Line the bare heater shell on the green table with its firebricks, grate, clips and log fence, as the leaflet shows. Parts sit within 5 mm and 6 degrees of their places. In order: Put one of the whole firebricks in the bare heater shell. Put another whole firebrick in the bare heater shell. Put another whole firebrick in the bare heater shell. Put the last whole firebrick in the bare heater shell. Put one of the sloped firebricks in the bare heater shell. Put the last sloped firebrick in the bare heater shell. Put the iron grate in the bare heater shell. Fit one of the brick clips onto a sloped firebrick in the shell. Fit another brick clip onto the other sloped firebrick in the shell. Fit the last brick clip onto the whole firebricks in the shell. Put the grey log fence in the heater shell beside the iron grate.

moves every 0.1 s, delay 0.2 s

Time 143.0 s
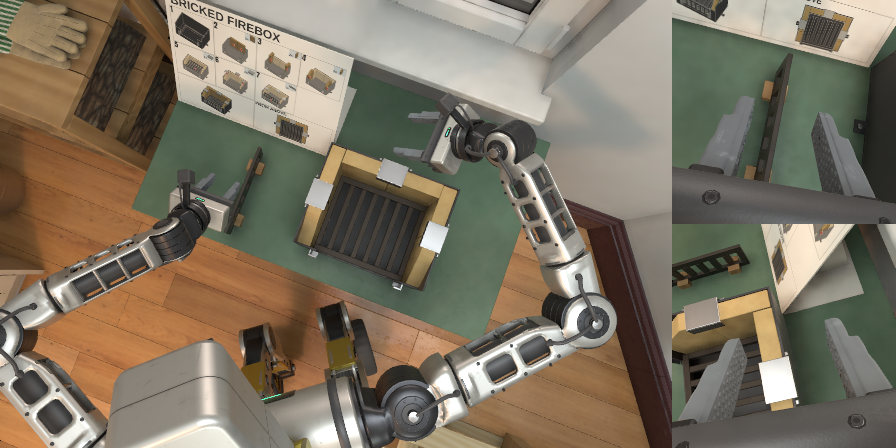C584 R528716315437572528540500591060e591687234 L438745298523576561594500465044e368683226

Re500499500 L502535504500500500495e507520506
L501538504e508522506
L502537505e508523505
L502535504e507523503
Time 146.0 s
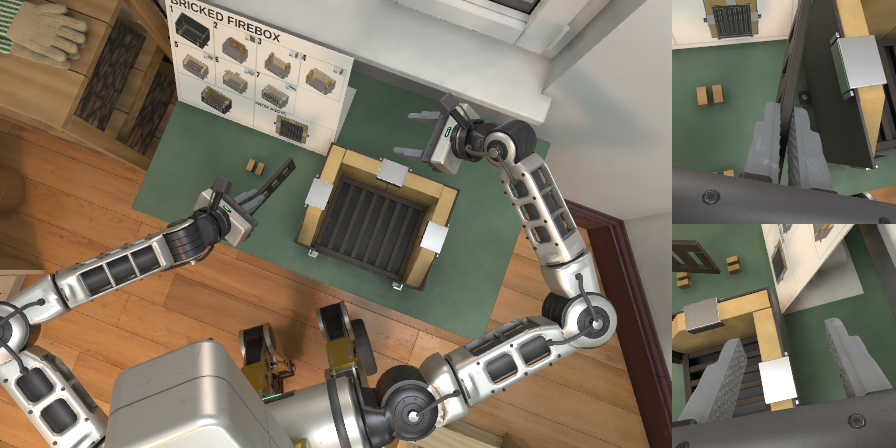C584 R528716315437572528541500591060e591687234 L462735286548577541565500424008e374673229

L546487466501530499500
L546494466501530499500
L546497466501530499500
L545498466501529499500
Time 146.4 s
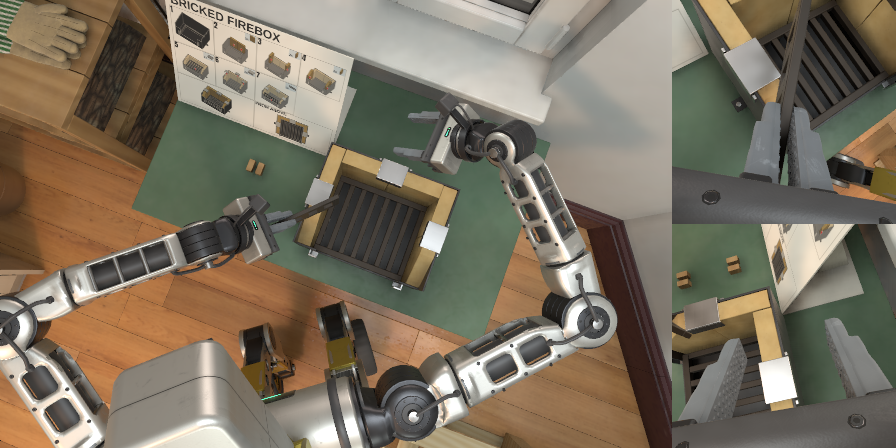C584 R528716315437572528541500591060e591687234 L479731273560577520532500405008e381675234

L544498465500529499500
L543501466500529499500
L540512469500527499500
L534526473500524499500
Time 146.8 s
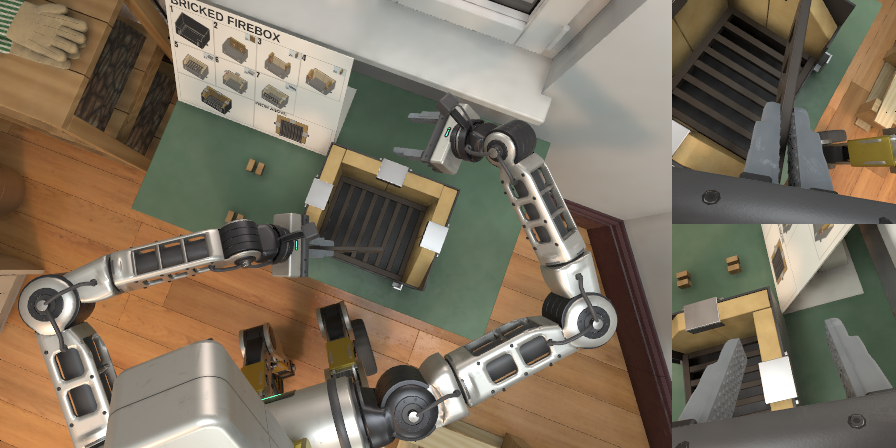C584 R528716315437572528541500591060e591687234 L500732257563577489483500402008e395684241

L521538482500515500500
L508544492501506500500
L501536498
L499522499
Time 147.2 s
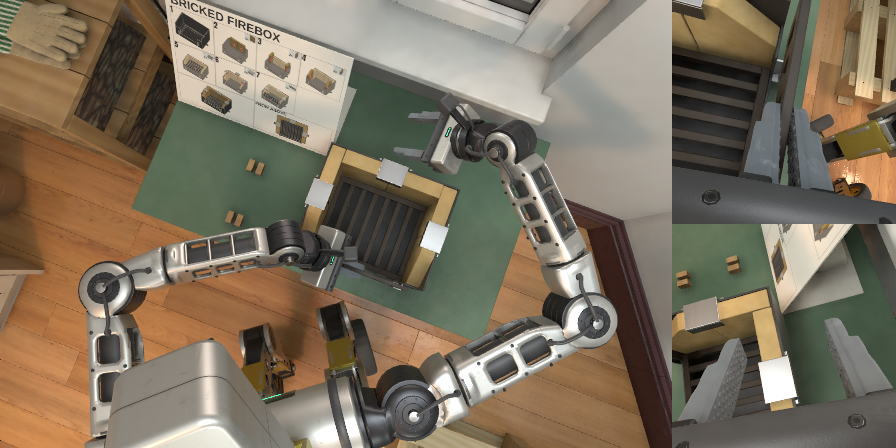C584 R528716315437572528541500591060e591687234 L508749250560577477464500407008e407696244

L499509501500500500500
hold
L499498500
hold
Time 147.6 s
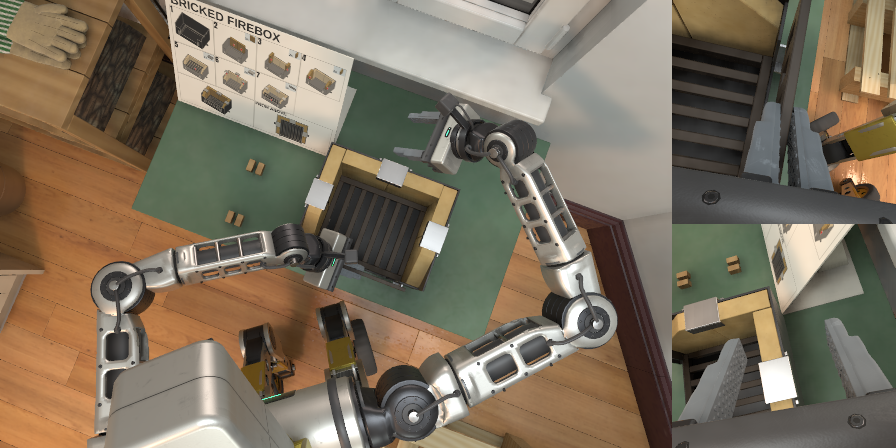C584 R528716315437572528541500591060e591687234 L508754251560577477464500407008e407700243

hold
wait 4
L500503502499500499500
L500508503
L501510503
